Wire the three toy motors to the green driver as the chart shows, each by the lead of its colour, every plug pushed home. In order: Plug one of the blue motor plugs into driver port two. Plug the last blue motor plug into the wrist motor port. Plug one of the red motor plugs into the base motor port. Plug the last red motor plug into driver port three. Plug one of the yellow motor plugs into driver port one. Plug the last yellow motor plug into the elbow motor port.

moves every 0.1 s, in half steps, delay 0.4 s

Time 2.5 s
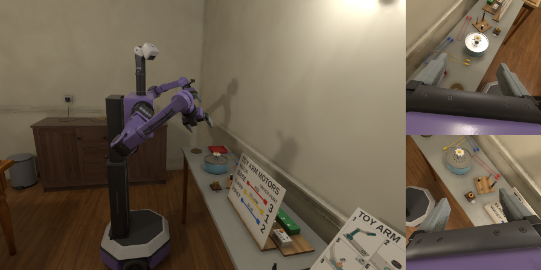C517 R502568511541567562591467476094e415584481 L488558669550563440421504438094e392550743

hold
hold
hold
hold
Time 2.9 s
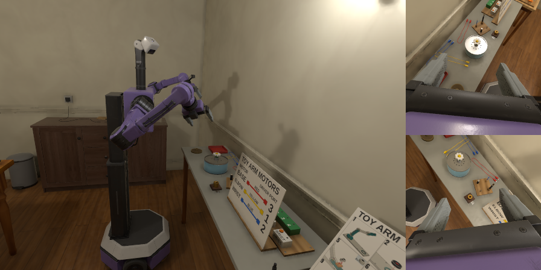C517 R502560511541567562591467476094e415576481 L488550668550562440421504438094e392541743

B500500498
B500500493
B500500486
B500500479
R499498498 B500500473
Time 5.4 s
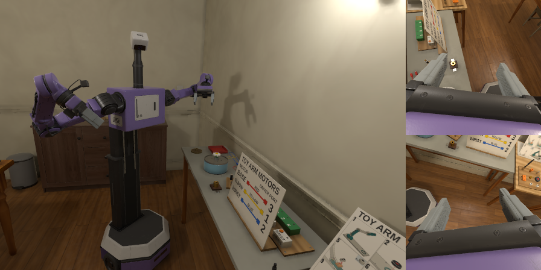C517 R396558458573567513545467417094e315574502 L501548576491563422401504515094e489539697

B500500420
B500500423
B500500426
B500500429
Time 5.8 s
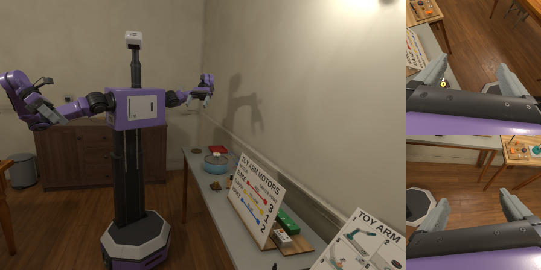C517 R358558461574567494523467408094e290574524 L489548549471563427408504539094e509539668

B500500433
B500500437
L502500502 B500500442
R502500500 B500500447
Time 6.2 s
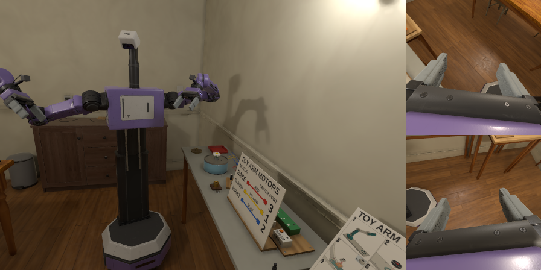C517 R325558472571567477501467406094e274574549 L473548526455563436420504560094e520539639

B500500453
B500500459
B500500464
B500500470
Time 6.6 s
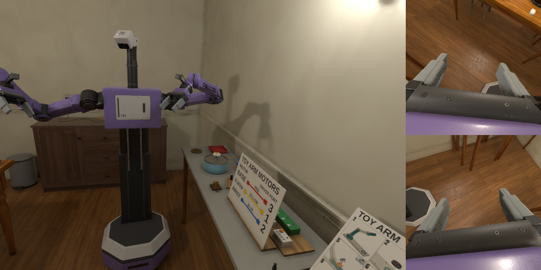C517 R300558487565567464483467407094e264574572 L456548512444563446433504574094e523539613

R502500499 B500500476
L503500501 B500500483
R504500498 B500500490
hold
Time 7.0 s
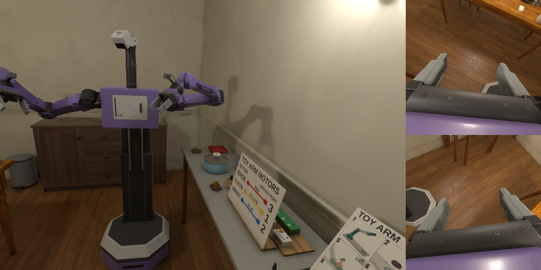C517 R284558500559567455470467411094e260574590 L442548503437563454444504583094e523539592

B503500503
B508500511
B514500520
L502502495 B520500528
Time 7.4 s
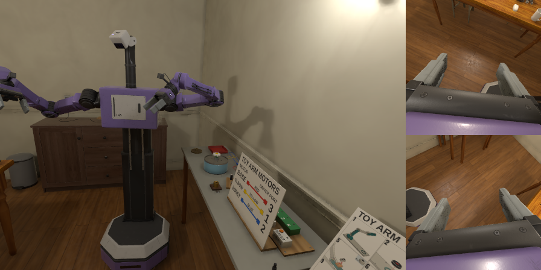C517 R280558505557567453466467412094e260574595 L437548501435563457448504585094e522539588

R503500492 B526501536
B532501543
L504502499 B537502549
R503500497 L504502499 B541502554
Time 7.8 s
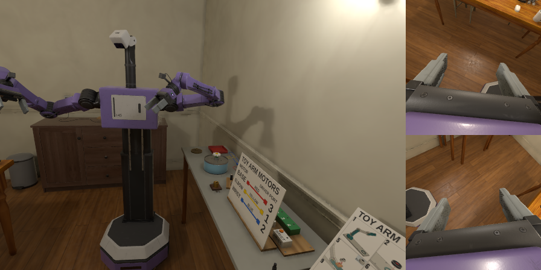C517 R284558497559567455469467411094e261574583 L442548499437562454444504583094e524539589

B545503560
L504500499 B549503565
B553503570
B556504574
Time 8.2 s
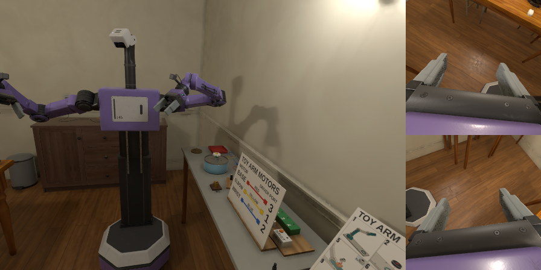C517 R299558473564567462480467408094e266574559 L456548494442562447435504576094e526540593

B558504578
R506500500 B560505580
B562505581
B562505582
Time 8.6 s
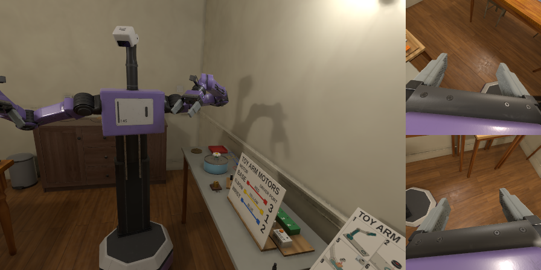C517 R331558438570567475498467406094e282574516 L481548489454563437422504562094e531540599

B562505582
B562505582
L501500504 B561505580
B560505578
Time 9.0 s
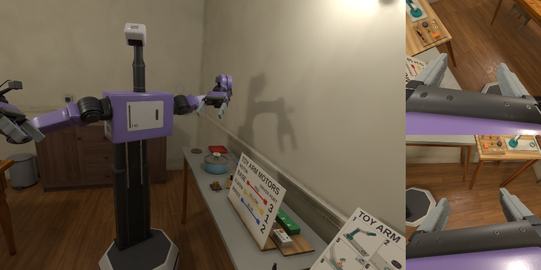C517 R380558403574567493521467408094e313574467 L512548489470563428409504541094e534540609

B558505576
B555504572
B551504567
R496498502 B548504563
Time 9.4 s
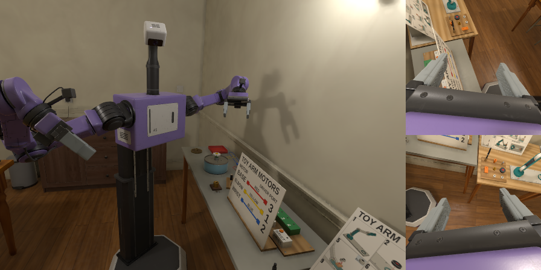C517 R444558380573567514546467417094e368574418 L547548499491563422401504514094e534540621

B544503558
R496498502 B539503550
B534502545
B530502538
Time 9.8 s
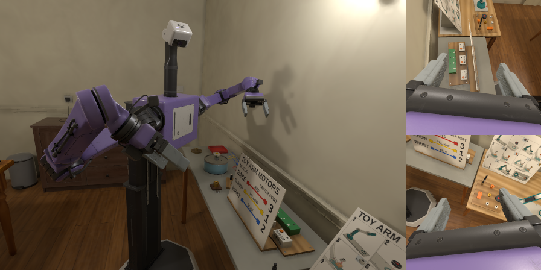C517 R492558375569567528561467428094e402574400 L570548512506563422400504495094e533540628

L496498499 B524502530
R494498500 B518501522
B512501514
B507501508
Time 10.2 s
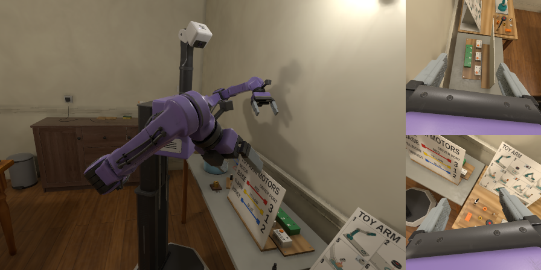C517 R535558378563567540573467440094e446574387 L587548527520563425403504477094e530540635

hold
hold
hold
L500500500
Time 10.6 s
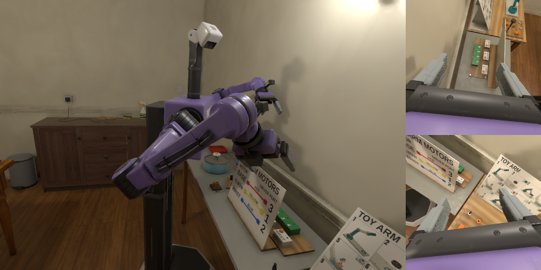C517 R549558381560567543576467445094e457574385 L593548532525563426404504471094e530540636

hold
hold
hold
hold
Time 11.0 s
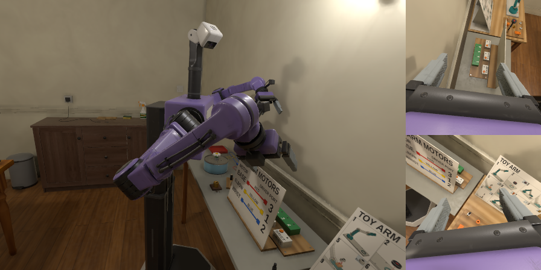C517 R549558381560567543576467445094e457574384 L593548533525562426404504471094e531540636

B500500500 E501500
E513501
E534503
E563506
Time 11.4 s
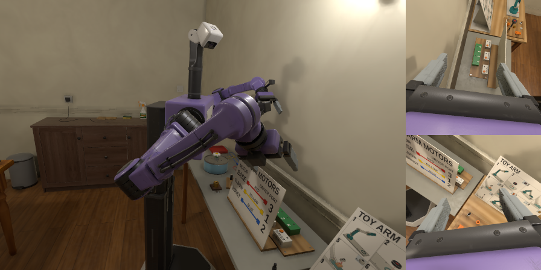C517 R550558381560567543577467445094e458574384 L593548533525562426404504471094e530539637

E592509
E618512
E640514
E656516
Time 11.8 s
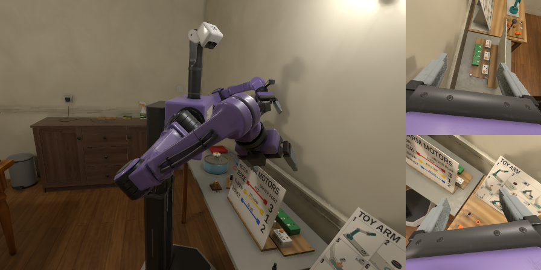C517 R550558381560567543577467445094e458574384 L593548533525562426404504471094e530539637

E665516
E668516
E662516
E650515
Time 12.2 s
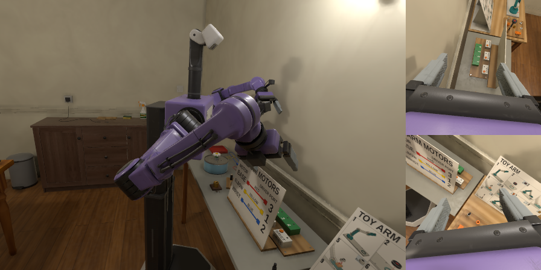C517 R550558381560567543577467445094e458574384 L593548533525562426404504471094e530539637

E631513
E607511
E579508
E547505
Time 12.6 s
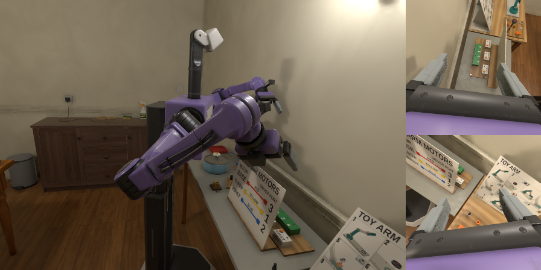C517 R550558381560567543577467445094e458574384 L593548533525562426404504471094e530539637

hold
hold
hold
hold
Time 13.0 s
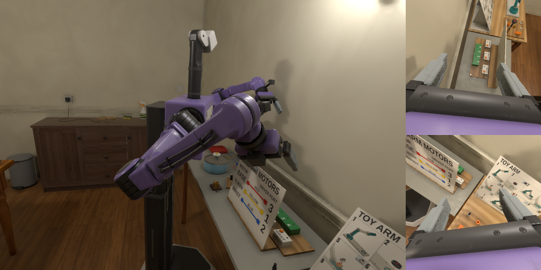C517 R550558381560567543577467445094e458574384 L593548533525562426404504471094e530539637

hold
hold
E499500
E485502
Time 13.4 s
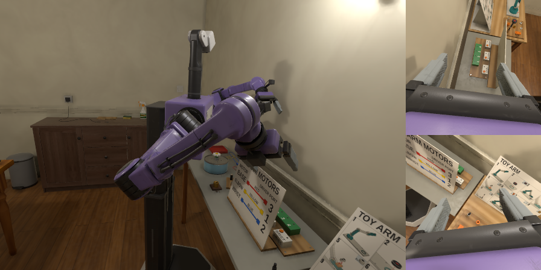C517 R550558381560567543577467445094e458574384 L593548533525562426404504471094e530539637

E458508
E423514
E392520
E371524
E365525
E374524
E398519
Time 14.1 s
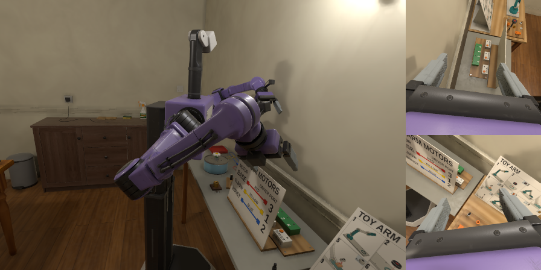C517 R550558381560567543577467445094e458574384 L593548533525562426404504471094e530539637

E433513
hold
hold
hold
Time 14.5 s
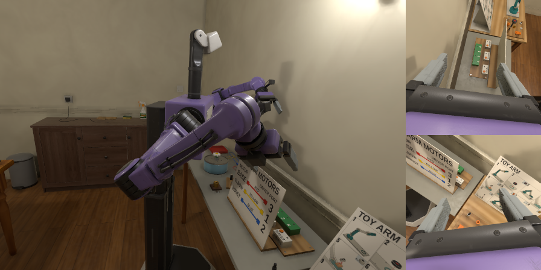C517 R550558381560567543577467445094e458574384 L593548533525562426404504471094e530539637

hold
hold
hold
L503518519500498500460
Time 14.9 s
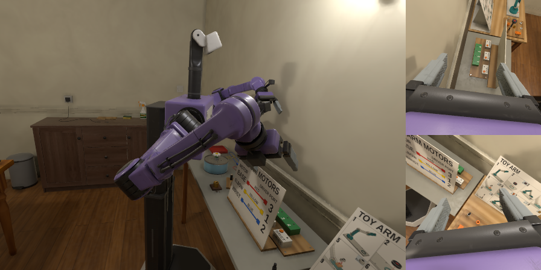C517 R550558381560567543577467445094e458574384 L593548533525562426404504471094e530539637

L504538542498496500460
L506562566498494500461
L507578585496494499500
L508590599496494499500
L509600607496492499500
L504606611496492499500
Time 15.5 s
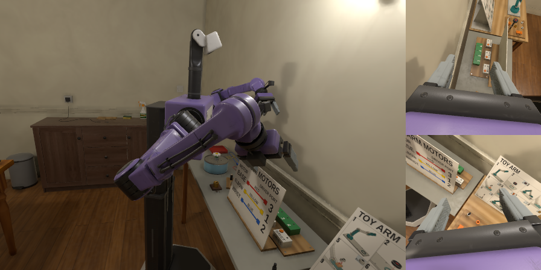C517 R550558381560567544577467445094e458574384 L594550535526562426405504470054e528542638

L500610612498490500500
L491610612498490502500
L485610613498490502500
L479610612496492501500
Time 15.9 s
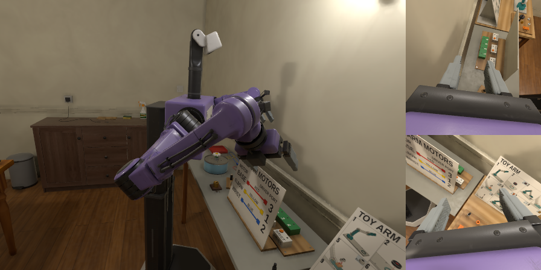C517 R550558381560567543577467445094e458574384 L595565552529560425406504466045e515557641

L473610611496492501500e419532477
L470610608496492499500e429522477
L467608610496492499500
L465608610496492499500
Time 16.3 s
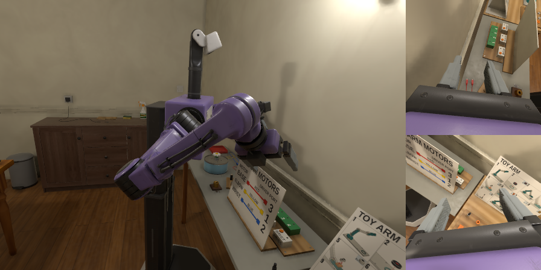C517 R550558381560567543577467445094e458574384 L594586573534558426408503460045e495572639

L463606609496490501500
L462606607496490501500
L463604603496492499500
L467596589496494499500
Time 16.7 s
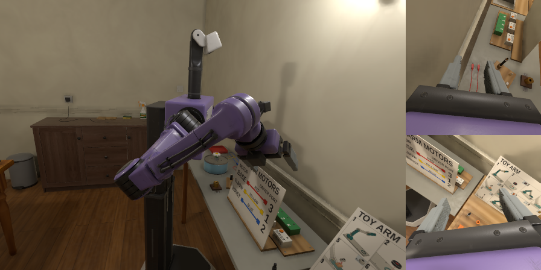C517 R550558381560567543577467445094e458574384 L590603590538555426410502456045e485575636

L472586572498494500500
L480572551
L488556532500496500500
L495534517
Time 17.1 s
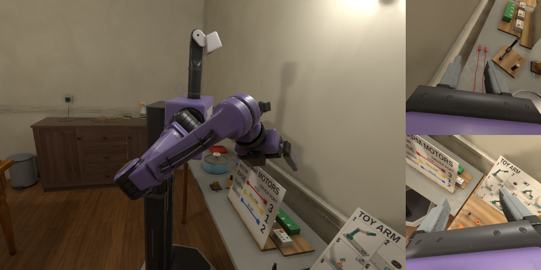C517 R550558381560567543577467445094e458574384 L584621609542553426413501451045e480578633

hold
hold
hold
hold
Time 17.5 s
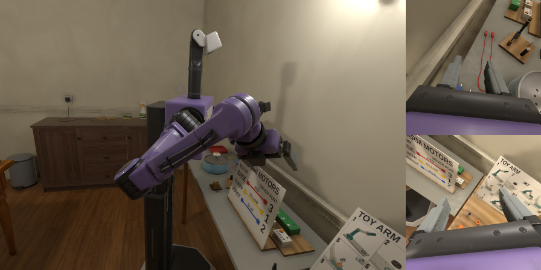C517 R550558381560567543577467445094e458574384 L580636620544551426414500449045e481581632

L506536513500500500489
L509572526
L513598537500498500500
L513600537
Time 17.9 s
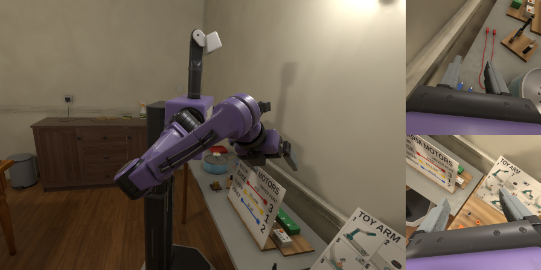C517 R550558381560567543577467445094e458574384 L580637620544551427414500448045e481581632

L509570526
hold
hold
L500502500
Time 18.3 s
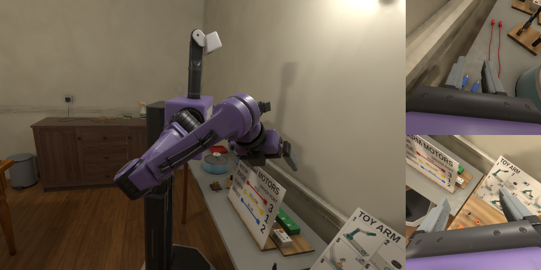C517 R550558381560567543577467445094e458574384 L581649625545551426414500448034e487584632

hold
hold
L500508502500500502488
L498516502500502502500
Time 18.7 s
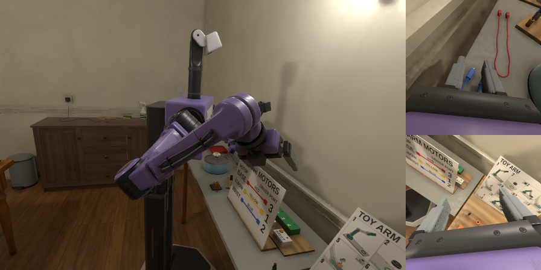C517 R550558381560567543577467445094e458574384 L582655627545551427415500448034e493588631

L498528500500510502500
L498536500500520500500
L500534500500522500500
L502528502500520500500
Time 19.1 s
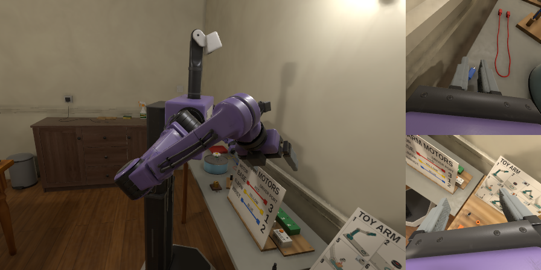C517 R550558381560567543577467445094e458574384 L582656627545552427415500448022e493588631

L500518502
hold
L498502500502502500500
hold
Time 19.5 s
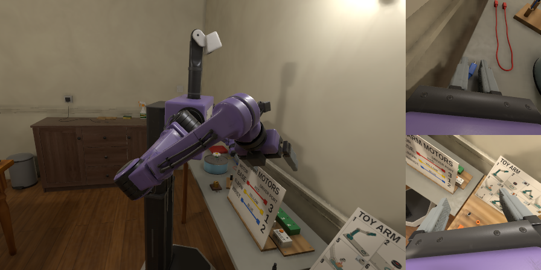C517 R550558381560567543577467445094e458574384 L582662627537551422410499457022e500589631

hold
L500502500500500500478
hold
hold
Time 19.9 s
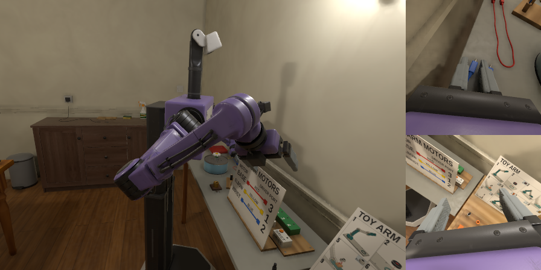C517 R550558381560567543577467445094e458574384 L582663627534552421408500460022e504590631

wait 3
R510504512506508511481 L488484500
R522508526514516523500 L478464500
R535512541522524537500 L473434501500498502500
R541516550528532544500 L475414503497496504500
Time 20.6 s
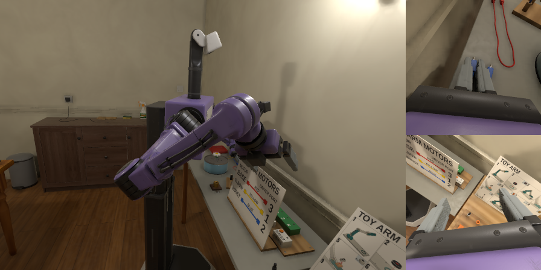C517 R550558381560567543577467445094e458574384 L582663627534551421408500460011e504590631

R550520560531540553500 L482394507497494507500
R555522567532546559500 L488378512496492511500
R560526572531550565500 L493364517495488515500
R564530573528552566500 L494356521492482519500
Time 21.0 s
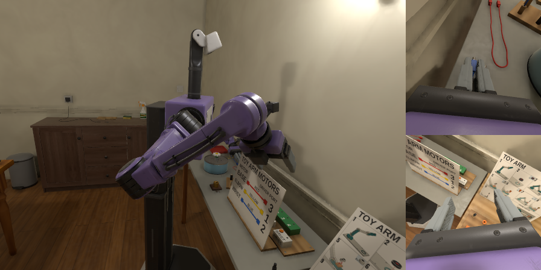C517 R554559386554572544574484435075e462570382 L579656628534552422409499459011e496584634

R568540574526554566500 L493352525492478523500
R572548574524556566500 L493352529489474526500
R576560575521558565500 L492352533488468532500e471456503
R581570578516558566500 L491350537485464536500
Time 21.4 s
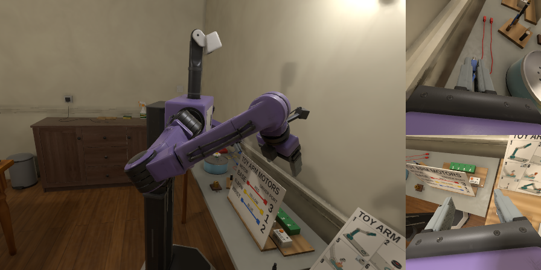C517 R564563397539580546553521418075e471560377 L577635630535554423412492454011e486575636

R585576581512558565500 L490350541485460538500
R586576583510558565500 L490350543483456539500
R585572589506560566500 L490352543480450543500
R584566593504560566500 L490352541477444545500
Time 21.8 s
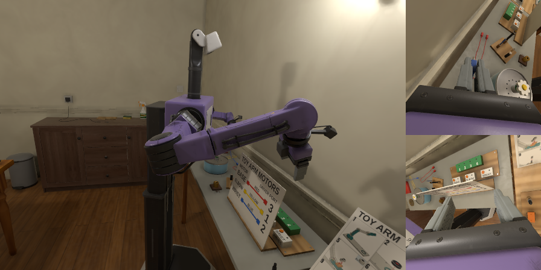C517 R575571408523585547516545412075e482548375 L575613634538556426421478443011e481570636

R581560599500560565500 L491352537476442544500e503462507
R579554602496558564500 L490352531474440544500e505456507
R573546599493554560500 L492352523472440542500
R566540594492550555500 L493352515472440540500
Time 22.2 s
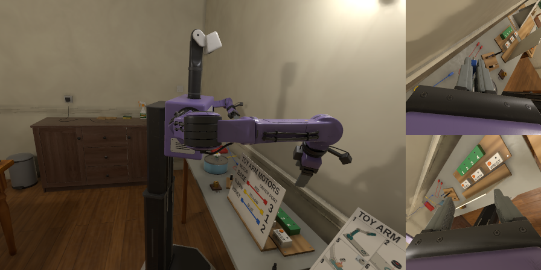C517 R591585424502588548460545420075e511532383 L574584643544560433451453427011e478562636

R556532580492542545500 L495352505471440537500
R545526563493534537500 L497354495469438535500
R529516540496522522500e540518550 L501354486467438533500e533462510
R515508519498510510500e520516524 L502356476468440531500e539458509
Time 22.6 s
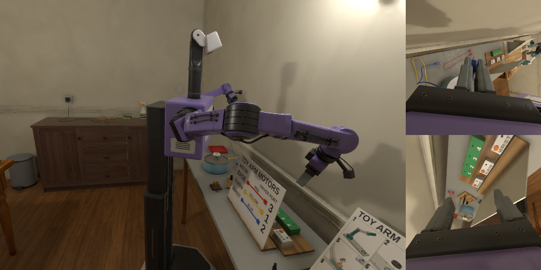C517 R603593439486586548426524437075e530531394 L572562648550563440487437424011e479556637

L507366465469442527500e545462510
R500500500500500500500 L511382451469444523500e543472508
L518404438470448521500e553490510
L522426427470452519500e577510512
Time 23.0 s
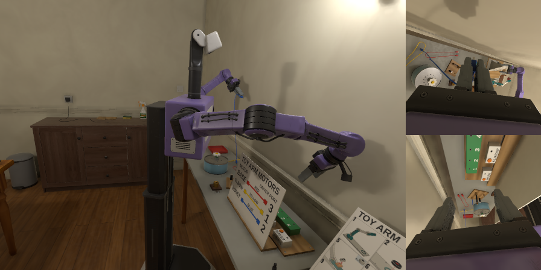C517 R612598451476584549411501454075e544535408 L572537648556565448528427438011e484550639

L526446413473456515500e589526514
L528460402475460512500e594524509
L529466389478466510500e585512504
L530470382480470510500e579498500
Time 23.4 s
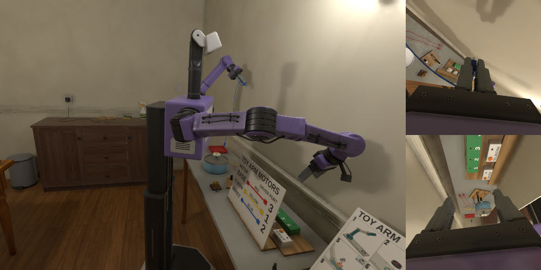C517 R612598451475584549411500455075e545536409 L573516640561566457557425466011e491544641

L531472376482474509500e574484495
L532476370484478507500
L533480364487482506500
L535484358489486504500e561460481
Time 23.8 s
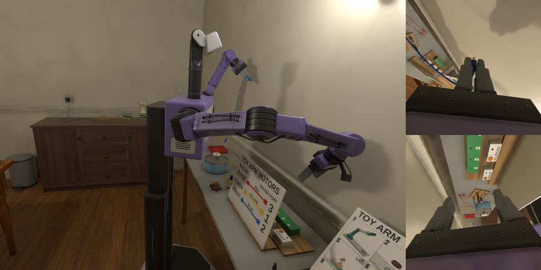C517 R612598452475584549411500455075e545536409 L578508624566565463568427493011e506548642

L538490352491490504500e561454479
L536496348491492502500e564450471
L537502344
L537504342494498501500
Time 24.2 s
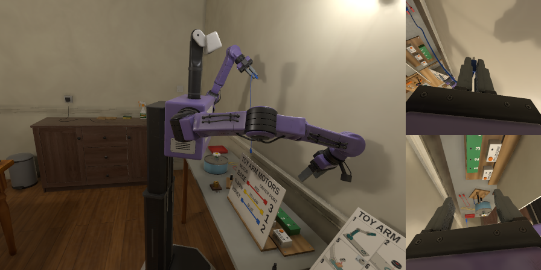C517 R612598452476584549411500455075e545536409 L584504602568566466572431510011e519544640

L539504343496498501500
L539506343496498501500
L540506341
L540506341496500499500e588456409
